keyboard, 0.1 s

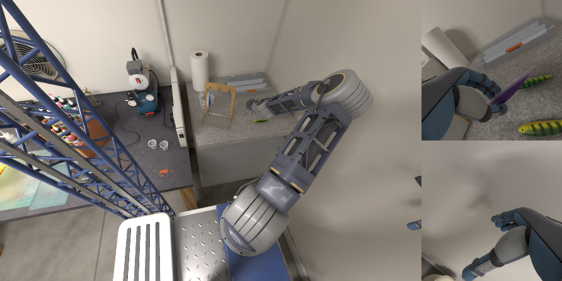R 522 435 72, 0 100 0, 98 0 19, 81, tips 13 -10 103, 18 89 104, 3 90 105, -11 90 102. L 241 666 684, 22 93 28, 48 15 -86, 17, tips 12 -24 105, 20 -54 105, 5 -54 105, -9 -35 50. Camera 743, 0 82 58, 100 0 0

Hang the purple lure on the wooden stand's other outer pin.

L> a6 r3 s6 i3 q2 l2 x15
